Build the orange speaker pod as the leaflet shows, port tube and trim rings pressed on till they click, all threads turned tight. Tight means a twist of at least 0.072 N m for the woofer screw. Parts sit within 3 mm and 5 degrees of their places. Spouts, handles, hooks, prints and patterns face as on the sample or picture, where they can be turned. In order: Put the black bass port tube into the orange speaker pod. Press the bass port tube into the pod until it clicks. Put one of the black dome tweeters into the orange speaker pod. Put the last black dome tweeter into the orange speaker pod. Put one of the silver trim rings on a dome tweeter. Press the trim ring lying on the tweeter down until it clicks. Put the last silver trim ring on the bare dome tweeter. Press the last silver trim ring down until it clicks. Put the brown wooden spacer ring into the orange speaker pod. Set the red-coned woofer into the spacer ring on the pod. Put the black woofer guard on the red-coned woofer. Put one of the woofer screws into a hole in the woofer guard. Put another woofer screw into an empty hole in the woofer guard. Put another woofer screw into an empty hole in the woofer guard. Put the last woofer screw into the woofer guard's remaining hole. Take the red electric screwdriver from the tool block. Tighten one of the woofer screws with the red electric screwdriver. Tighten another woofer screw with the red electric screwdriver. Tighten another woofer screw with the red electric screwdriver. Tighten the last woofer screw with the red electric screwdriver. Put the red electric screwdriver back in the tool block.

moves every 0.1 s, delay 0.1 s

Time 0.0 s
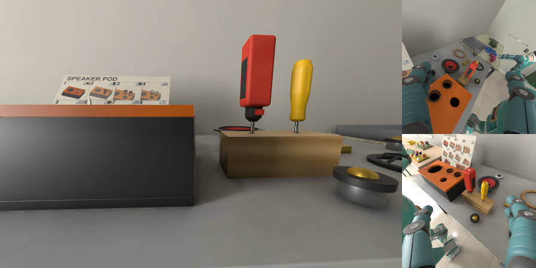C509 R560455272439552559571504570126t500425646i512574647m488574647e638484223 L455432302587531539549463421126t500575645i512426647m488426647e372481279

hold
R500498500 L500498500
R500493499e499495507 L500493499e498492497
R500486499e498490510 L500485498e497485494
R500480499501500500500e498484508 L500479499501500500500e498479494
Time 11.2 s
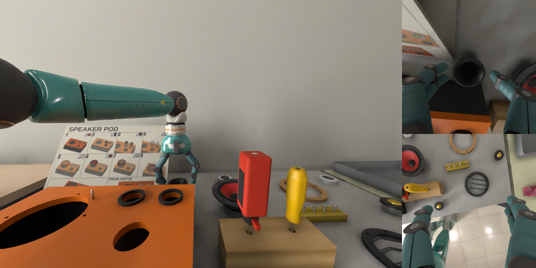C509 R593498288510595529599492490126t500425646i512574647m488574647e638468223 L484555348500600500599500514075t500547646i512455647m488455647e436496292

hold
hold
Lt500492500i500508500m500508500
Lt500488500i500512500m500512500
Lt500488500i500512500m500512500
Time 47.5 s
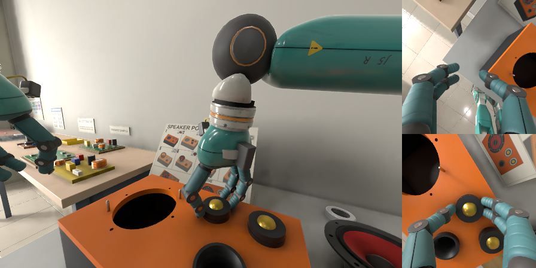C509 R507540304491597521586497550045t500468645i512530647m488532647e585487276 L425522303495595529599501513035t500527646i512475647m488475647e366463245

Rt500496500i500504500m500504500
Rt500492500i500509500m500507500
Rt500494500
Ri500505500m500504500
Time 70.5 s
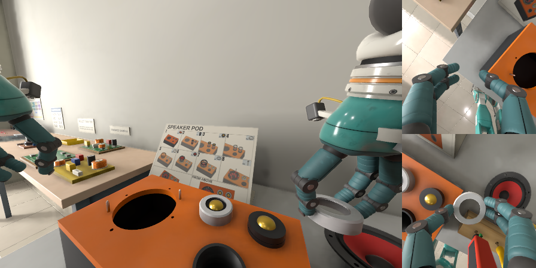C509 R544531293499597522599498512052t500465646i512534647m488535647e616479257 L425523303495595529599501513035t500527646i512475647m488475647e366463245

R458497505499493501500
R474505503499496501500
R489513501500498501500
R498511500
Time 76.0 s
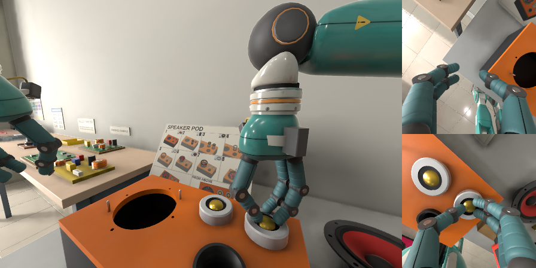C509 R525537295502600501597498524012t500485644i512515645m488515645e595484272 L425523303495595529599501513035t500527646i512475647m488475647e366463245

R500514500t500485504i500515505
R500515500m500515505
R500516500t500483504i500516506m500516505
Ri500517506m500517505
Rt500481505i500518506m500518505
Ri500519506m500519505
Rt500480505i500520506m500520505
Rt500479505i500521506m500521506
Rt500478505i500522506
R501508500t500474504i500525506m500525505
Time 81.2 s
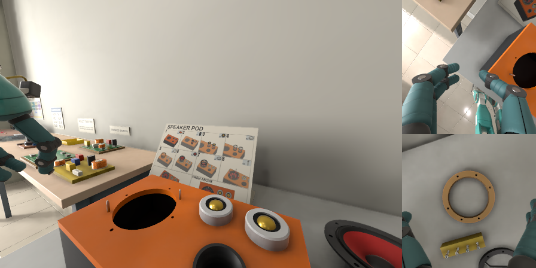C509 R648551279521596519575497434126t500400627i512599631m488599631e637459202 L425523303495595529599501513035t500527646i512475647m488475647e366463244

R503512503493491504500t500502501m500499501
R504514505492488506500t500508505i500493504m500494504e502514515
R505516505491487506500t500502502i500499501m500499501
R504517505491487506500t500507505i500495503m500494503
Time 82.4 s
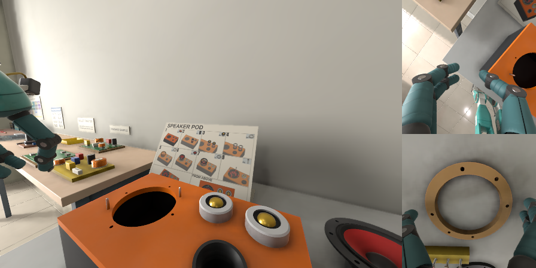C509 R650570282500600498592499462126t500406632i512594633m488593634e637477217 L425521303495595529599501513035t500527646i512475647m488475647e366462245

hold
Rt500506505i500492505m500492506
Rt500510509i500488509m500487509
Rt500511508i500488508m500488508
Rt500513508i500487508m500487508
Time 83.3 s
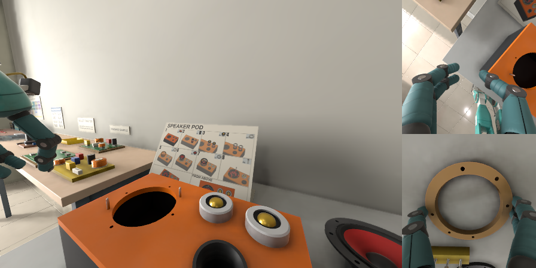C509 R650569281501600498592499462126t500420642i512580643m488580643e637477217 L425521303495595529599501513035t500527646i512475647m488475647e366462245

Rt500506502i500493503m500492503
hold
R500496499t500508503i500493503m500492503
R500486499502500499500
R500474500504501500500t500508504
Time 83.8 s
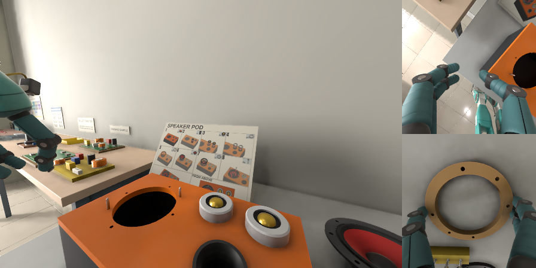C509 R650569281500600498592499462126t500420642i512579643m488579643e637477217 L425521303495595529599501513035t500527646i512475647m488475647e366462245

R500465500504501500500
R500461500504501500500
R499461499505501500500
R498462499505502501500
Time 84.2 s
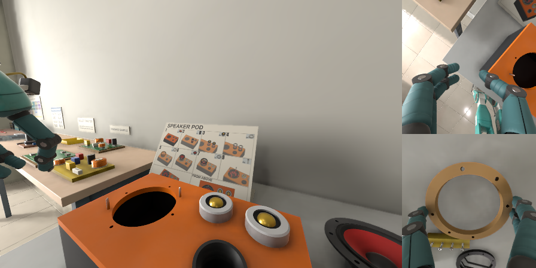C509 R650556281501600504592501460126t500420642i512579643m488579643e638468211 L425521303495595529599501513035t500527646i512475647m488475647e366462245

R496462500505502501500
R490463501505501500500
R480468502505501500500
R467475504504501500500
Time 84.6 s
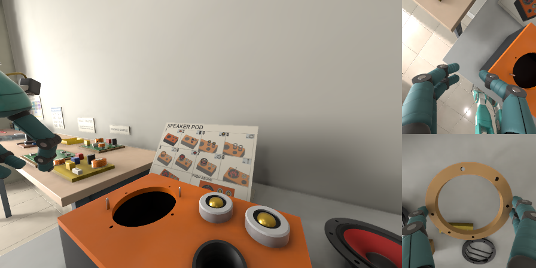C509 R648539282501599512591504458126t500420642i512579643m488579643e636458204 L425521303495595529599501513035t500527646i512475647m488475647e366462245

R455485506503501501500
R449492508503501501500
R446496508503501501500
R446497508503501500500
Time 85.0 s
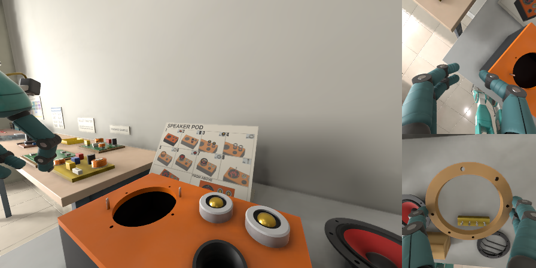C509 R630532284501598518590507457126t500420642i512579643m488579643e635454202 L425521303495595529599501513035t500527646i512475647m488475647e366462245

R446498508503500500500
R446498508503500501500e502512520
R446497508502501501500
R446496508502501501500
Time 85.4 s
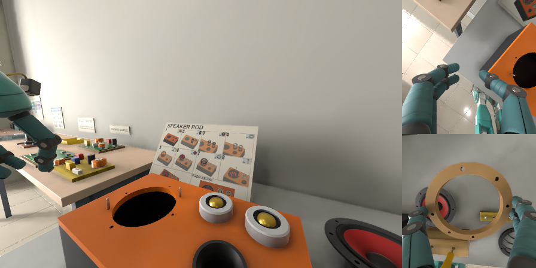C509 R607531288502597522590509457126t500420642i512579643m488579643e636458208 L425521303495595529599501513035t500527646i512475647m488475647e366462245

R447501507501501501500
R447497508
R446497508
R446497508500501501500
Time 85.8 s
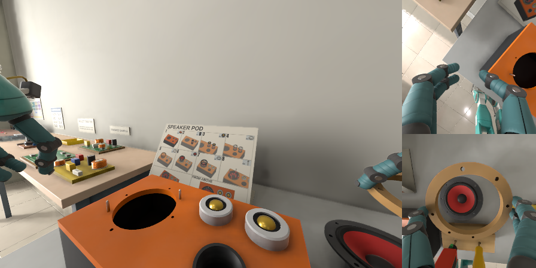C509 R584531292502597525589510456126t500420642i512579643m488579643e635468223 L425523303495595529599501513035t500527646i512475647m488475647e366463245

R447497508
R447497508499501501500
R446497509498501501500e465510551
R446497509497501500500
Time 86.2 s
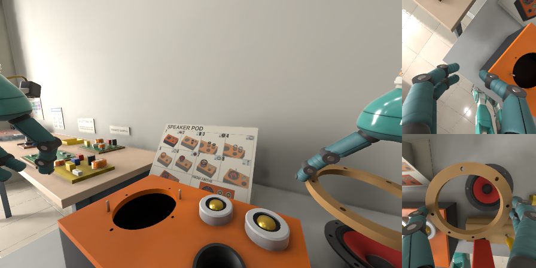C509 R560529295501597525588511455126t500420642i512579643m488579643e625477245 L425522303495595529599501513035t500527646i512475647m488475647e366463244

R447497508497501500500t500507503
R447497508497502501500
R447497509496502501500
R446497509496501501500
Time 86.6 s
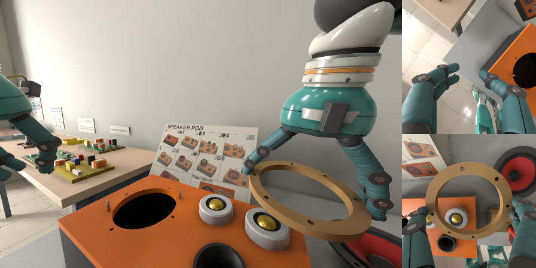C509 R537528299501598521587509452126t500419642i512579643m488579643e607480265 L425522303495595529599501513035t500527646i512475647m488475647e366463244

R446497509496501501500
R447497509495501500500
R447496509495501501500m500492504
R446496509495502501500
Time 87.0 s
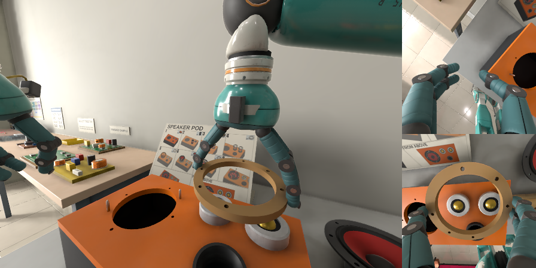C509 R513527303502599514586505450126t500419642i512579643m488579643e584480277 L425522303495595529599501513035t500527646i512475647m488475647e366463245

R446497509495502501500
R447497509495501501500
R448498509495501501500
R453504508495501501500
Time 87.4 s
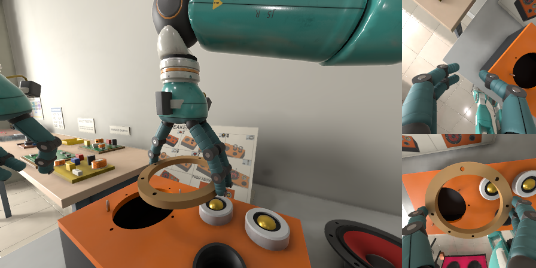C509 R490526307501600505585502447126t500419642i512579643m488578644e560478282 L425522303495595529599501513035t500527646i512475647m488475647e366463245

R466515506497501501500
R480522504498501501500
R492521503
R499516501
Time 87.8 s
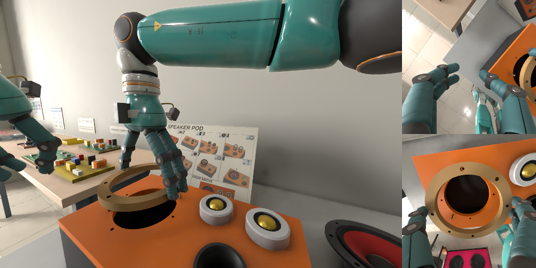C509 R474531309501600499584499446126t500419642i512579643m488578644e543479281 L425522303495595529599501513035t500527646i512475647m488475647e366463245

R501508500
hold
hold
R500499501499501500500
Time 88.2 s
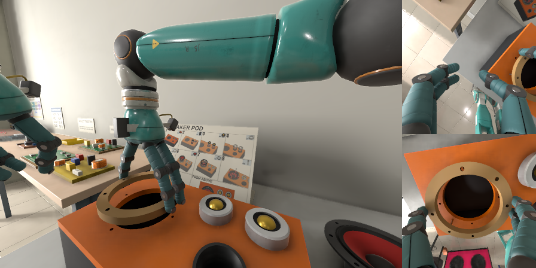C509 R474535309500600499584499446126t500419642i512579643m488578644e543481280 L425522303495595529599501513035t500527646i512475647m488475647e366463244

R501499502
R501500502499501501500
R501503501
R501505500
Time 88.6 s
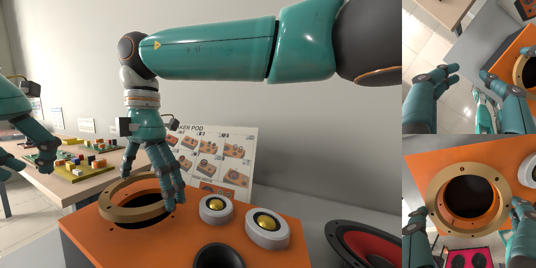C509 R474535310499600497583499445126t500419642i512579643m488578644e543481280 L425522303495595529599501513035t500527646i512475647m488475647e366463244

R500506500
R500506500
R500506500
R500505500
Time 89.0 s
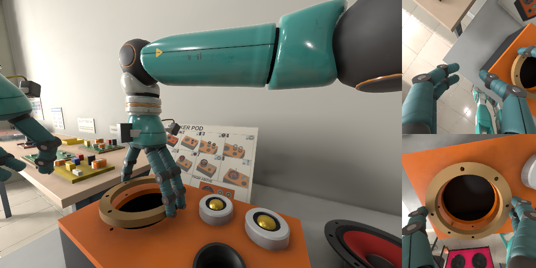C509 R474538310499600497583499445126t500419642i512578643m488578644e543483280 L425522303495595529599501513035t500527646i512475647m488475647e366463244

R500505500
R500506500
R500506500
R500505500m500493502
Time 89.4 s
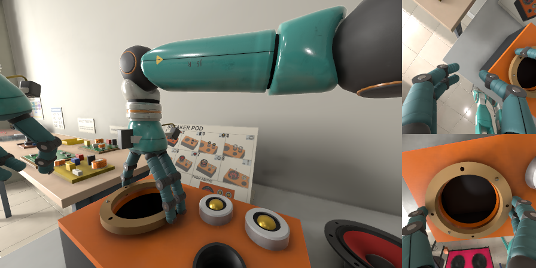C509 R474541310499600497583499445126t500419642i512578643m488578644e543484280 L425522303495595529599501513035t500527646i512475647m488475647e366463244

R500505500
R500505500
hold
R500500500
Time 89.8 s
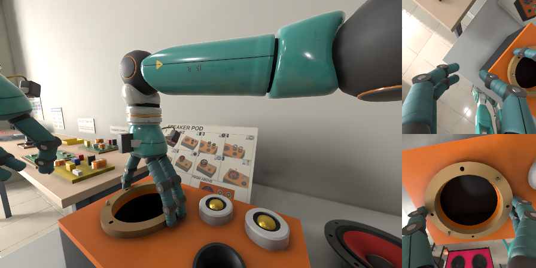C509 R474542310499600498583499445126t500419642i512579643m488578643e543485280 L425522303495595529599501513035t500527646i512475647m488475647e366463245

hold
R500500500
hold
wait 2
Rt500505502i500496502m500496502
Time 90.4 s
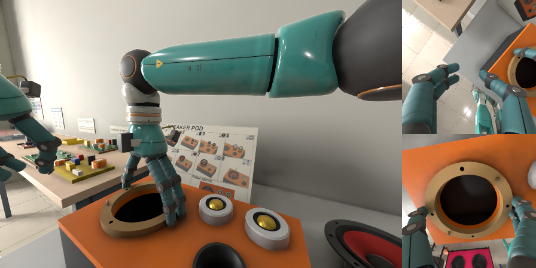C509 R474542310500600497583499445126t500418641i512579643m488579643e543485280 L425522303495595529599501513035t500527646i512475647m488475647e366463245

Rt500501500i500499500m500499500
Rt500499499i500501499m500501499
Rt500498498i500503498m500502498
Rt500497498i500504498m500504498
Rt500493495i500506496m500506496
Rt500490493i500510494m500511494
Ri500508494m500509494
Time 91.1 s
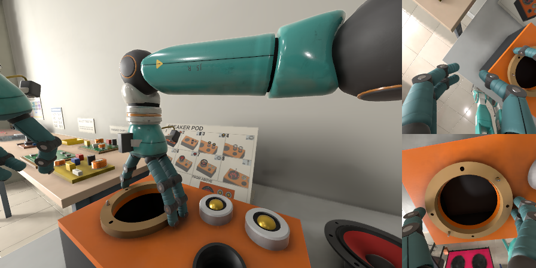C509 R474542309499600497583499445126t500414638i512584640m488583640e543485280 L425522303495595529599501513035t500527646i512475647m488475647e366463244

Ri500506496
hold
R500497500i500502499m500502499 L502500500500501500500t500502500i500497500m500497500
R501489500500499500500 L507500501500504501500
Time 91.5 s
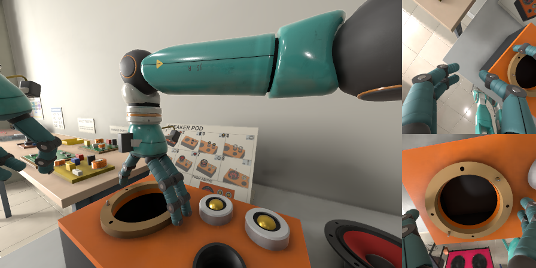C509 R474542309499600497583499445126t500407633i512591635m488591635e543485280 L425522303495595529599501513035t500527646i512475647m488475647e366463244

R505481501501497500500t500505504i500494504m500494504 L514500503500508501500
R514478503503492499500t500511508i500488508m500489507 L522501505501512502500
R522482504505487499500t500511508i500488508m500488508 L528502507501515502500
R526489504506484499500t500511507i500489507m500489507 L531502507501517503500
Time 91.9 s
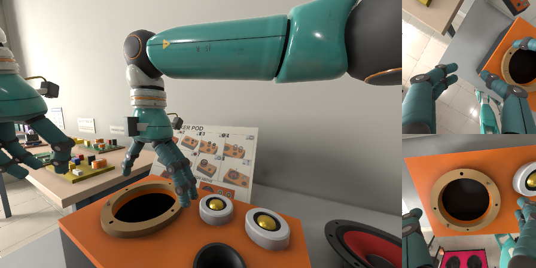C509 R478534310500600501588500452126t500413638i512585640m488585639e546481281 L433523305497595531600503499039t500529646i512472647m488472647e368465250

R528495504506483498500t500511506i500489505m500490506 L532502507501518503500
R528497504506483498500t500510504i500489503m500489504 L532501507501518503500
R527497505506483499500t500508502i500490502m500489502 L532501507501518502500
R527497505506483499500t500506501i500487501m500489501 L532502507501518502500
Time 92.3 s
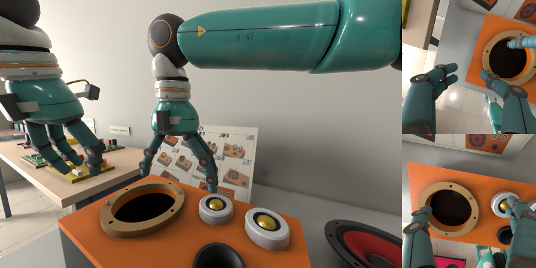C509 R490531312501599510597502476126t500426645i512571646m488573646e559479282 L447523308501595532596508473039t500529646i512472647m488472647e375471261

R528497504506483499500t500504500i500487500m500488500 L532502507501518503500
R528497504506483499500t500505500i500488500m500488500 L532501507501518503500
R528498505506483498500t500510500i500488500m500488500 L532502507500517502500
R528497505506483498500t500511500i500487500m500488500 L532502507500517502500
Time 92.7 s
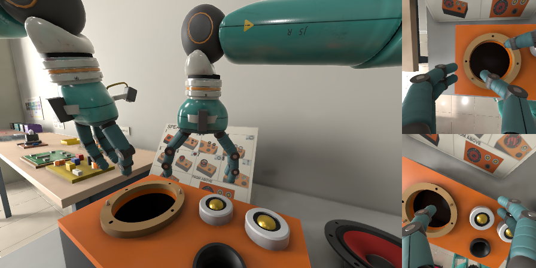C509 R502530315498598519600501502108t500432645i512557646m488558647e573478280 L461524311506595532585512448039t500529646i512472647m488472647e384475272

R529497505506483499500t500510500i500487500m500488500 L531501507501518502500
R530497506505483499500t500509500i500488500m500488500 L531501507501518503500
R531497506504483498500t500508500i500488500m500488500 L532502507501518502500e524500516
R531496506504483498500t500509500i500488500m500488500 L532502507501518502500
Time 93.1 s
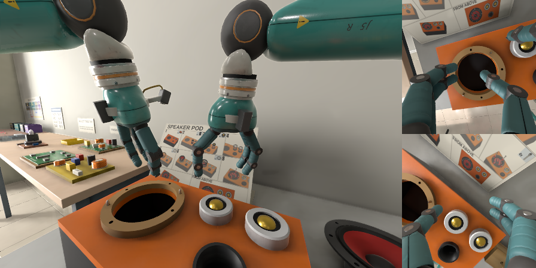C509 R515529317495596526596498528081t500445646i512542646m488544647e586477276 L475525314511595530567515428039t500529646i512472647m488472647e395478280

R531497505504483498500t500510500i500488500m500488500 L531501507501518502500
R532496506504482498500t500510500i500495500m500489500 L532501507500518502500
R533496507503482498500t500510500i500495500m500495500 L532502508500517502500
R534497507503482497500t500510500i500497500m500496500 L532502508501517502500
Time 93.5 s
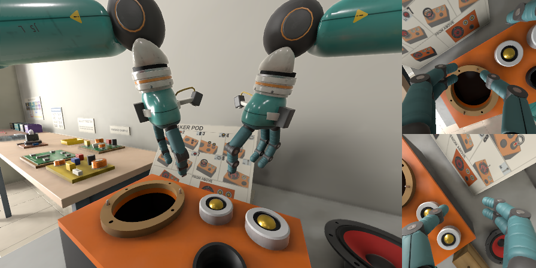C509 R529527320490595529585493552058t500456646i512531646m488531647e600475270 L489525317515595526545517412039t500529646i512472647m488472647e406478286

R534496506502482497500t500512500 L531501507501518502500
R535496507501482497500t500501500i500499500 L531501507500518502500
R536496507501483496500t500503499i500495499m500495499 L532501508500518502500
R536496507501483496500t500505500i500499500m500499500 L532502507501518502500
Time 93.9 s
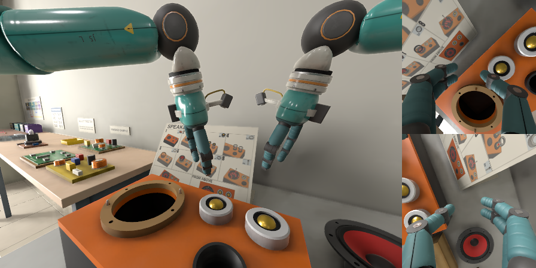C509 R544525323486595528568489572047t500465646i512529646m488529647e610474262 L502526321518596522520518404039t500529646i512472647m488472647e418478290

R536497507501482496500t500504500i500499500m500498500 L531502507501518501500
R534499507501482496500t500501500m500501500 L530502507500517501500
R531503507501482496500t500501500 L526502506500514501500
R528510507501482496500t500502500i500501500m500501500 L517506504501509501500
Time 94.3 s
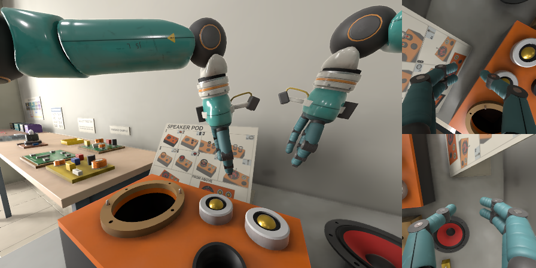C509 R559525326485596525546485587042t500468645i512527646m488527646e617473256 L516527323521596517494519402039t500529646i512472647m488472647e431478293

R523518505501482496500t500503500 L509508502501505501500
R515528503501483496500 L503505501
R509532502501486496500
R504527501501490497500 L500500500
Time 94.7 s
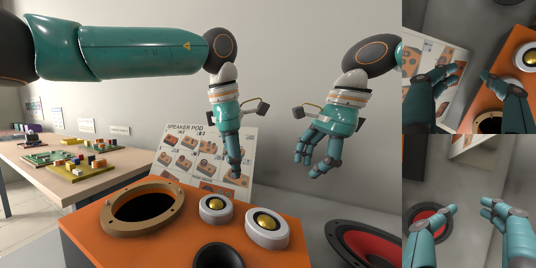C509 R567534327484596522521482596040t500471645i512528646m488527646e620476253 L519529324521596516487519403039t500529646i512472647m488472647e436479293

R501518501500494498500
R500509500
hold
hold
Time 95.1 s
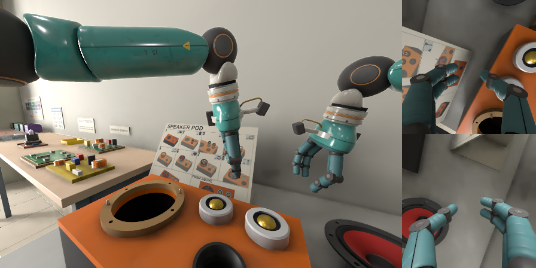C509 R568541327484597520513482597040t500471645i512528646m488527646e619480253 L519529324521596516487519403039t500529646i512472647m488472647e436479293

R500500500
B500502496
B501506485
B503511472
B505516459
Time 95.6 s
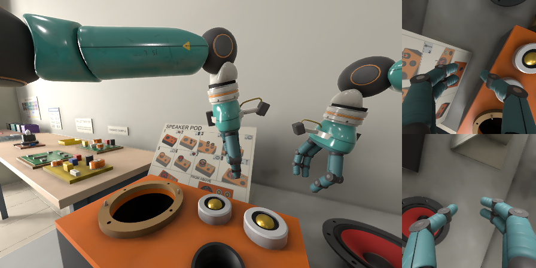C509 R569541327484597521515482597040t500471645i512528646m488527646e619480252 L520529324521596516486519403039t500529646i512472647m488472647e436479294

B506521448
B506524439
B507527432
B508529427
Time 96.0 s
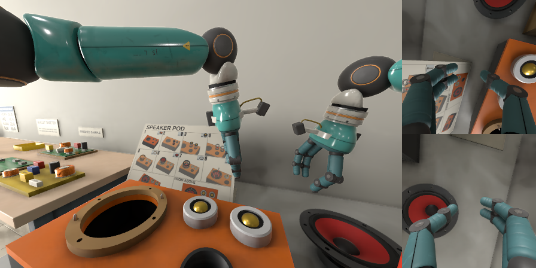C509 R571536326485597521515482597040t500471645i512528646m488527646e621475251 L522525323521596516486519403039t500529646i512472647m488472647e439475293

B509530425
B509529425
B509528427
B508526432
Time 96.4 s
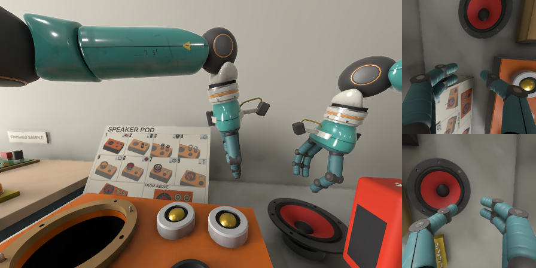C509 R570542331485597521516481597040t500471645i512528646m488527646e620481255 L521531329521596516485519403039t500529646i512472647m488472647e438480300

B506524440
B505520450
B504515461
B503510473
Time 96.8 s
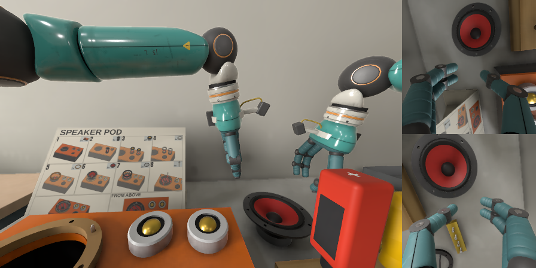C509 R566541329485597521515481597040t500471645i512528646m488527646e616480254 L517530327521596516485519403039t500529646i512472647m488472647e433480297

B501506486
hold
hold
hold
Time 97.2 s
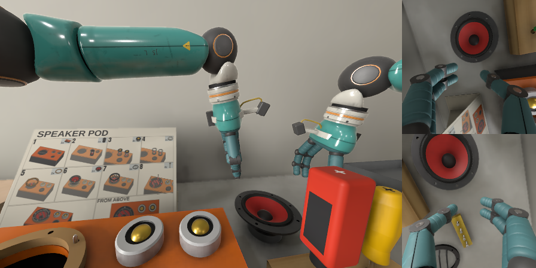C509 R564541330484597521514482597040t500471645i512528646m488527646e616480256 L516530327521596516487519403039t500529646i512472647m488472647e432480296

hold
hold
hold
R500498500 L500501501
